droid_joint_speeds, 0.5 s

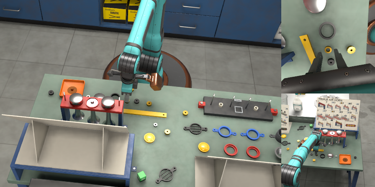R joints 17 -10 120 0 69 -102, 518 -135 41, 0 0 -100, -100 9 0, 35. Camera 1609 -147 1374, -64 4 -77, 0 100 5

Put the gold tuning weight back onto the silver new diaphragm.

[0.00, 0.01, 0.03, 0.00, -0.04, 0.00, 0.68]
